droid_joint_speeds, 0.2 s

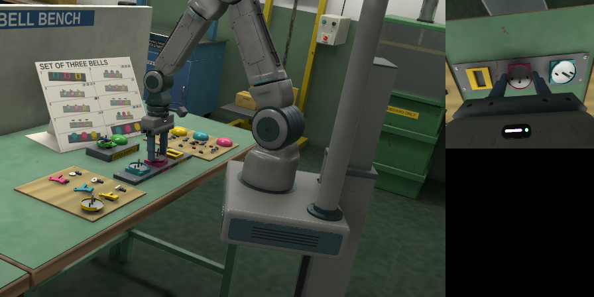R joints 31 25 6 129 -4 33 3, 383 -155 37, -10 5 -99, 42 91 1, 54. Torso joints 483. Base. Camera 225 1330 595, -2 -95 -32, -99 -3 15

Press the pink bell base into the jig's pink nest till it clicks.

[0.03, 0.11, 0.02, -0.15, 0.03, 0.24, -0.05, 0.59, 0.000, 0.000, 0.000, 0.00]
